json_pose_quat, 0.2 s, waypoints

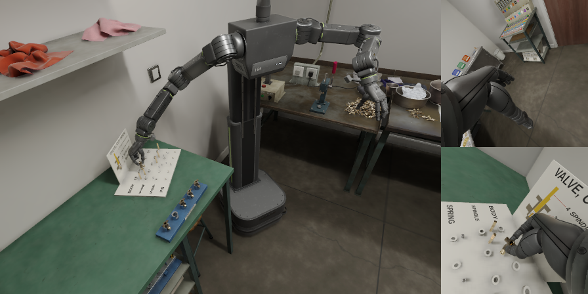R 41 -699 64, 17 3 -98, 15 -99 0, 4, tips 13 27 105, 13 50 106, 5 37 56, -8 35 50, -18 34 46. L 523 220 316, 0 0 -100, -100 0 0, 81, tips 13 10 103, 18 -89 104, 3 -90 105, -11 -90 102, -24 -88 86. Base. Camera 1047 -675 880, -71 30 -64, 44 90 -6
{"right": {"position": [0.041, -0.699, 0.064], "rotation": [0.007, -0.993, -0.077, -0.087], "gripper": 0.004, "thumb": [0.013, 0.027, 0.105], "index": [0.013, 0.050, 0.106], "middle": [0.005, 0.037, 0.056], "ring": [-0.008, 0.035, 0.050], "little": [-0.018, 0.034, 0.046]}, "left": {"position": [0.523, 0.220, 0.316], "rotation": [0.001, 0.707, -0.707, -0.001], "gripper": 0.081, "thumb": [0.013, 0.010, 0.103], "index": [0.018, -0.089, 0.104], "middle": [0.003, -0.090, 0.105], "ring": [-0.011, -0.090, 0.102], "little": [-0.024, -0.088, 0.086]}, "base": [0.000, 0.000, 0.000]}

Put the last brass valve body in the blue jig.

{"right": {"position": [0.053, -0.697, 0.095], "rotation": [0.008, -0.994, -0.063, -0.087], "gripper": 0.000, "thumb": [0.013, 0.034, 0.103], "index": [0.014, 0.043, 0.104], "middle": [0.005, 0.037, 0.057]}}
